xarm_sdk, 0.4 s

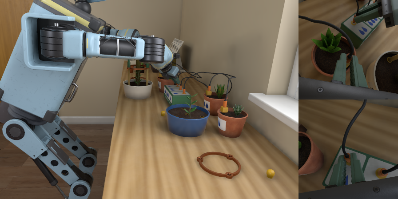R 594 175 101, 58 41 -71, 57 -82 -1, 11. L 521 326 147, 36 -63 -69, -85 -53 4, 9. Base. Camera 281 -1085 418, 12 94 -32, 99 -11 3
right.set_servo_cartesian([594.1, 175.4, 100.7, -179.2, -45.1, 34.2])
right.set_gripper_position(83)
left.set_servo_cartesian([521.1, 326.4, 146.9, 176.8, -46.3, -55.7])
left.set_gripper_position(72)
base.move(0.0, 0.0, 0.0)

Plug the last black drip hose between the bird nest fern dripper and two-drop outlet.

right.set_servo_cartesian([594.1, 175.6, 94.4, -179.2, -45.4, 34.2])
right.set_gripper_position(0)
left.set_servo_cartesian([521.1, 326.3, 140.4, 176.8, -46.2, -55.7])
left.set_gripper_position(0)
base.move(0.0, -0.1, 0.0)
